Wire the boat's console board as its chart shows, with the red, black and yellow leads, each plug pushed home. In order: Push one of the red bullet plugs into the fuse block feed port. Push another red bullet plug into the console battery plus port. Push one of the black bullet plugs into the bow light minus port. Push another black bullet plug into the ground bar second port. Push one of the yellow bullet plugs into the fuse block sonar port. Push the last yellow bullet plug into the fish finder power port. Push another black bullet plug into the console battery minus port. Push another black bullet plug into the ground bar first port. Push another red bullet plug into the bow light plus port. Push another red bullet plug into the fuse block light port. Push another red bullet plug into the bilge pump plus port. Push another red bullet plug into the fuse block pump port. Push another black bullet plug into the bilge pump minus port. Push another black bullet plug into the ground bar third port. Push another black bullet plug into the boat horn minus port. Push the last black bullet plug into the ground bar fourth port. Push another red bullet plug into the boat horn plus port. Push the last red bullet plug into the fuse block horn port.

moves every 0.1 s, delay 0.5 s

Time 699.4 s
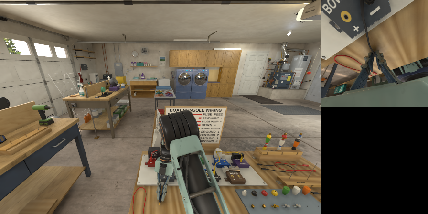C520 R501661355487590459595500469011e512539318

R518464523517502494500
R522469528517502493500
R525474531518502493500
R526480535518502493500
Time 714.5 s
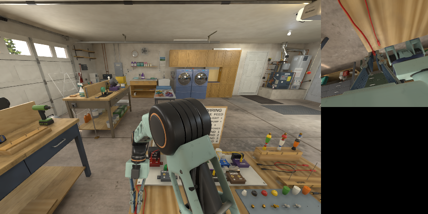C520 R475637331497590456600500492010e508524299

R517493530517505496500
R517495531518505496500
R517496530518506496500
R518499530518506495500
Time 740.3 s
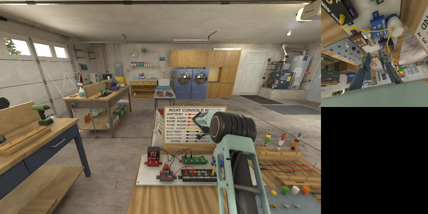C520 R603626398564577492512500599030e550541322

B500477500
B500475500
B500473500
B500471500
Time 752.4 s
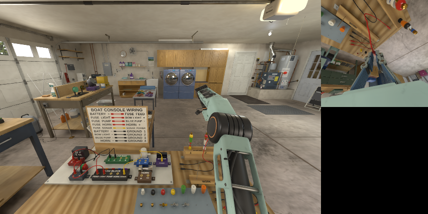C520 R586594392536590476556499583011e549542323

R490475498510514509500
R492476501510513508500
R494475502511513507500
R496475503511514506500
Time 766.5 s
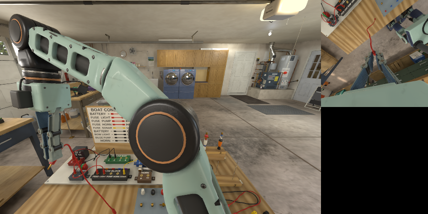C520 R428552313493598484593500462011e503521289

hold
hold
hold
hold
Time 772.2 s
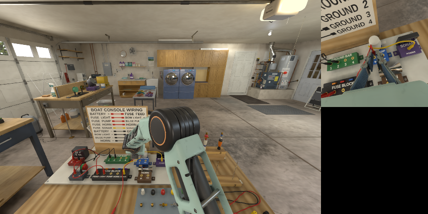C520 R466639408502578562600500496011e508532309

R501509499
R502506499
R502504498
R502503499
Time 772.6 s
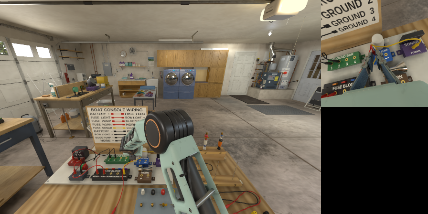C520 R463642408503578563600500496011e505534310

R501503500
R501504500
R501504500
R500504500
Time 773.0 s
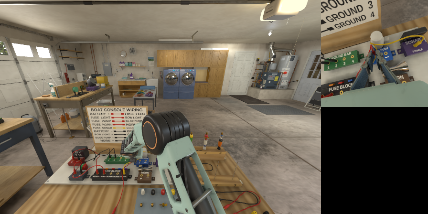C520 R463646408503578563600500496011e503535310

R500503500
R500502500
hold
hold
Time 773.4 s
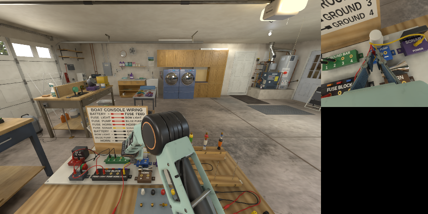C520 R464647408502578563600500496011e503535311

R500504500
R500506500
R500509499
R500513499e500505505
R500513499e499506506
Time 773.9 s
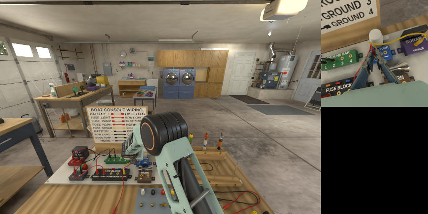C520 R464648408502578563600500496011e502536311

R500516499e497507505
R500517499
R500513499
R500509499
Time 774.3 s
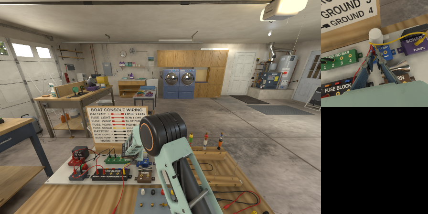C520 R464649408502578563600500496011e501536311

R500505500
R500501500
R500499500
R500498500
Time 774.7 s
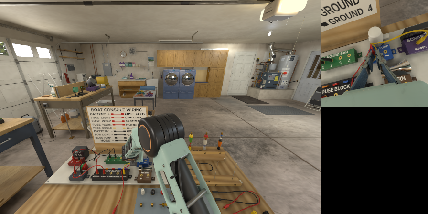C519 R463651408502576564600500496011e500537312

hold
hold
R500498500500500500515
hold
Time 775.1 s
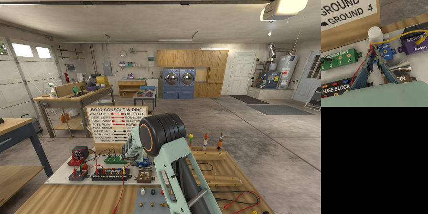C520 R464651408503577563600500496011e501537312

hold
hold
hold
hold
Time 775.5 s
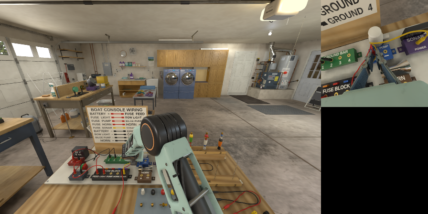C520 R464651408502578563600500496011e502537312

R500498499
R500495498
R500489496499500500500
R499482492497500500500
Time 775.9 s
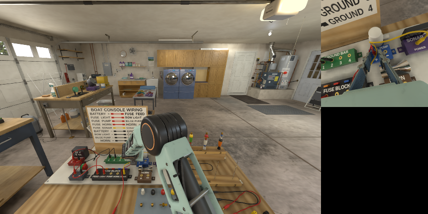C520 R464650408502578563600500496026e502537312

R498479489494501500504
R498479486490502500500
R497483483486502501500
R495487480483502501500
R493492479481502501500
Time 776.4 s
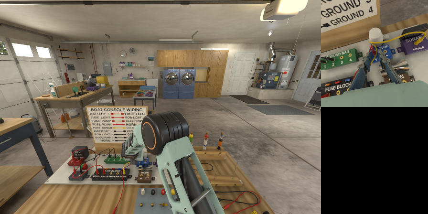C520 R464647407502578562600500496026e503535311

R492496477480502501500
R493497476480503502500
R492499476481503502500
R492500477481502502500
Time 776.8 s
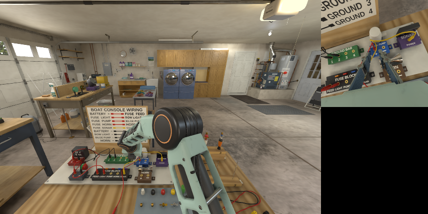C520 R463639401503586551600500494030e511532310

R492501477481502502500
R493502477481503502500
R492503476481503502500
R493504476481503502500
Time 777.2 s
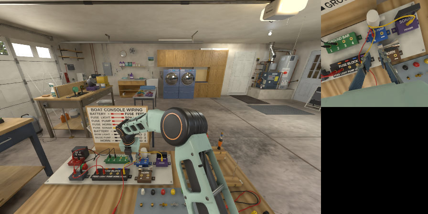C520 R460636390502597523600500491030e515535316

R492504476481503503500
R492505476481503503500e500526518
R492506477481502503500
R493507478481502503500
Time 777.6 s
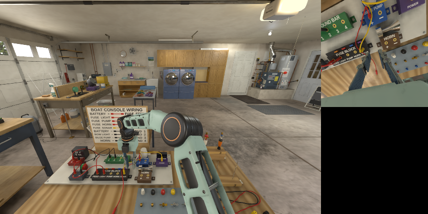C520 R456636380499600495599500487030e515542322

R493507478481503503500
R492510479481503504500
R493512480481502504500
R494515483483502504500
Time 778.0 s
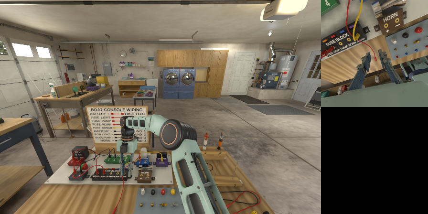C520 R452637369494594467599500483030e515552329

R495518486485502503500
R497520491488502502500
R498520495492501502500
R500516498496501501500
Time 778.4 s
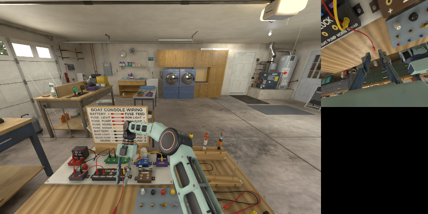C520 R449641360487581442598500479030e514564335

R500510499
R500506500500500500500
hold
hold
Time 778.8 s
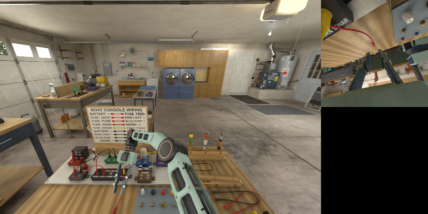C520 R447648354482565426597500476030e512578340

hold
R499502497500500500494
R498505493500499500500
R497509487
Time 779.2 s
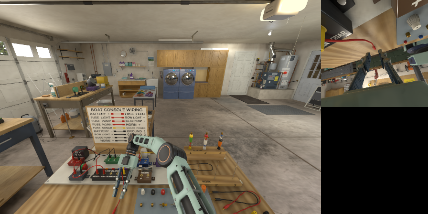C520 R447653353481561424597500476030e511584340

R496513483500498500500
R497514484
R497513487500499500500
R498510491
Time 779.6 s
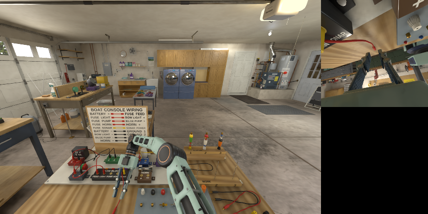C520 R447654353481562423597500476030e512583340

R499508495
R500505498
R500503500
hold
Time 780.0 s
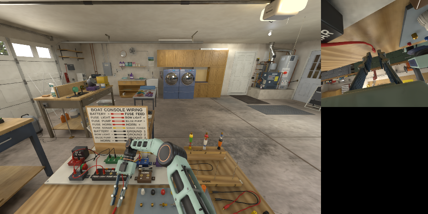C520 R445659346483561423598500478024e512582340

R500503500500500500490
R500503499501500500490
R500503500501500500490
R498503500500500500485
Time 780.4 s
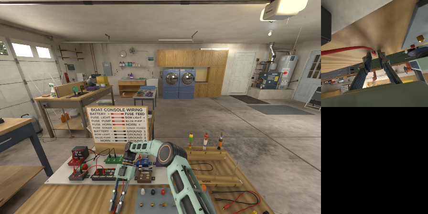C520 R444662344483561423598500479024e512583341

hold
hold
hold
hold
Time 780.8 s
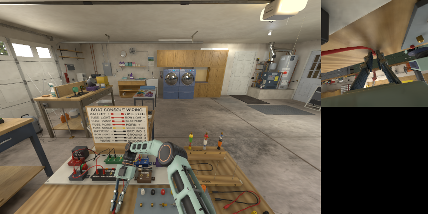C520 R445662343483561423598500479013e512583341

hold
hold
R499499501
R499495501501500500500
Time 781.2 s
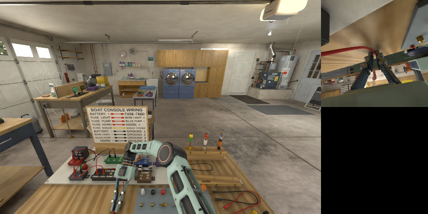C520 R445662343484561422598500479011e512583341

R499488501503499499500
R500481501506498499500e503480497
R500477501509496499500
R500474503513495498500
R498475504516494497500
R497475506517493497500
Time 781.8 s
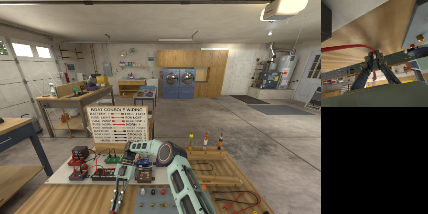C520 R445661343484562423598500479011e512582340

R496475508517493498500
R495476510517493499500
R495478512518493499500
R493479514518493500500
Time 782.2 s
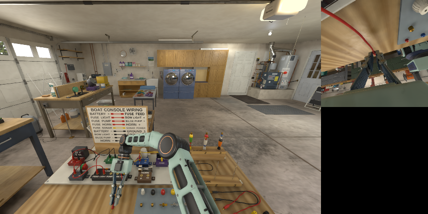C520 R444651344490574434599500485011e513570337

R492481516518494500500
R491482518518493501500
R490484519518493501500
R489487520518493501500
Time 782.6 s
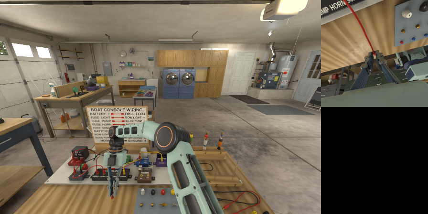C520 R442640348498589455600500496011e510554329

R488489522518493502500
R488491522517493503500e501488489
R488494523518493504500e502489490
R487496524518493504500
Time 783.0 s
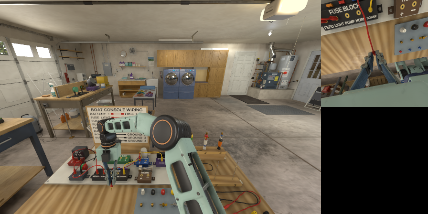C520 R439631356501598481600500506011e508543320

R487499523517494504500
R487503523518494505500
R488507523518493505500
R488510520517493505500
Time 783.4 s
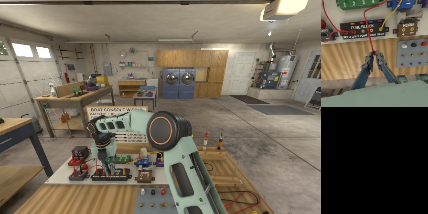C520 R434627365499600508599500517011e506537314

R490515517516494506500
R493518512515494506500
R496520508511495504500
R498522504507497503500
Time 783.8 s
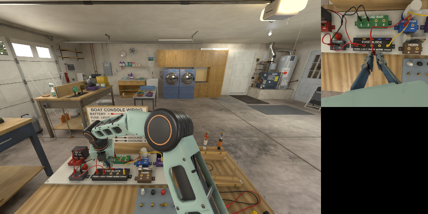C520 R428627376491594534596500527011e506533310

R500522502
R500518500
R500511500501500500500
R501507500
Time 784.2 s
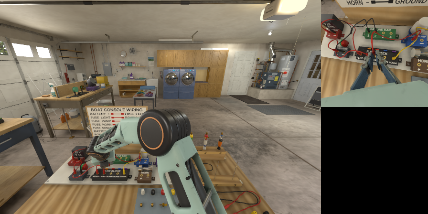C520 R424634383480582553593500536011e502531306

R501504499
hold
hold
hold
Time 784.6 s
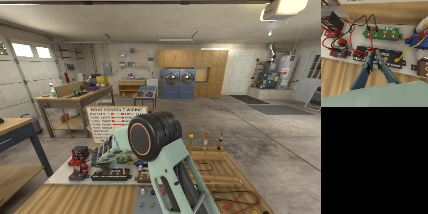C520 R423642383477579556593500537011e497533304

hold
hold
hold
R500501499
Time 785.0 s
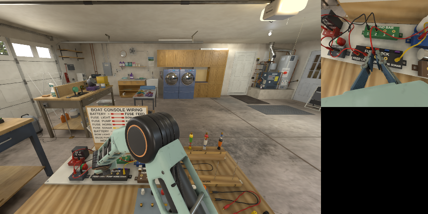C520 R424644383477579557593500538011e496534304

R500503498
R500505498e499502502
R500506498e498502501
R500506499e497502500
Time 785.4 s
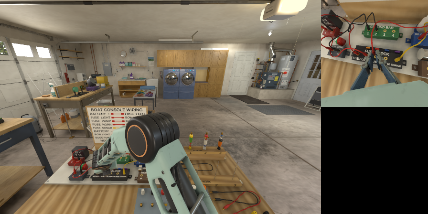C520 R424644383477579557593500538011e496534304

R500505499e497502500
R500504500e498501500
R500503500e498501501
R500503500e499501500
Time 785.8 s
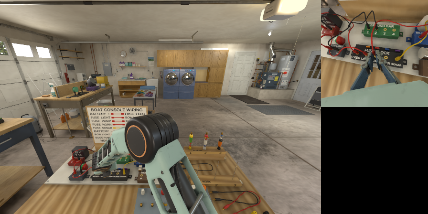C520 R424645383477579557593500537011e496534304

R500503500e499501500
Re499501500
R500501500500500500500
hold
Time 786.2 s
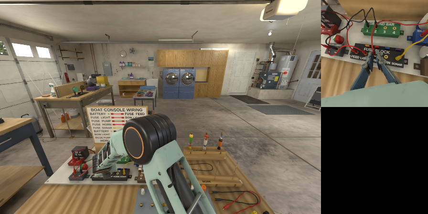C520 R423647382477579557593500538011e494535304

hold
R500504500
R500506500
R500509500
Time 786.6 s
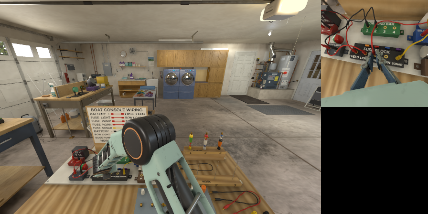C520 R423648382477579557593500537011e494535304

R500512500
R501514499
R501517499
R501518499
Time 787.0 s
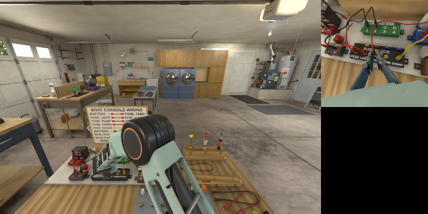C520 R423648382477578557593500538011e494535304

hold
R500509499
R500505500
R500501500
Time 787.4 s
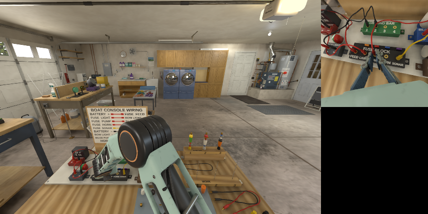C519 R423650383476578558593500538011e491536304

R500499500
R500498500
hold
hold
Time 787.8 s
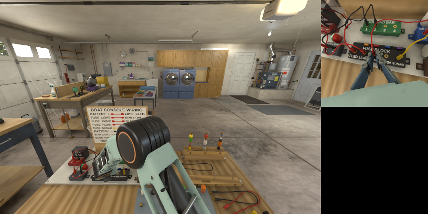C520 R423651382476578559593500537011e491536304

R500498500500500500515
hold
hold
hold
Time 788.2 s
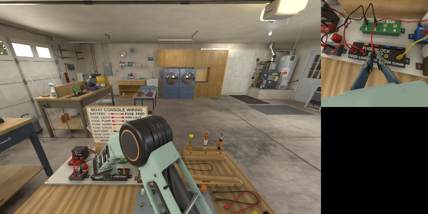C520 R424651382477579557593500537011e492536304

hold
hold
R500499500
R501495498
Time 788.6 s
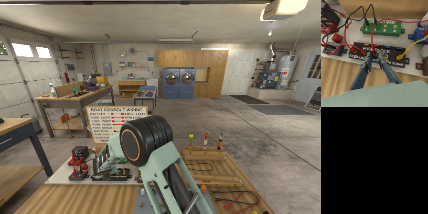C520 R423650382477579557593500538025e493536305

R503488497500501500500
R505481495499502500500
R510476495497504499504
R516476496494508498500
R522478499492511497500
R528483501490513497500
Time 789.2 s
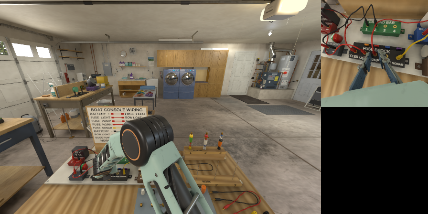C520 R424649382477579557593500538026e493535304

R531487503489514497500
R534490504488514498500
R534493504488514499500
R536494505488515499500e517502512
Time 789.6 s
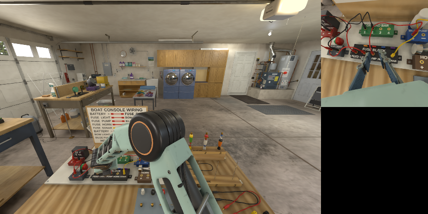C520 R428640380482582555595500531030e500530302

R534495506488515500500e517504512
R535497506489515500500e515504511
R535498506489514501500
R534498506489514502500
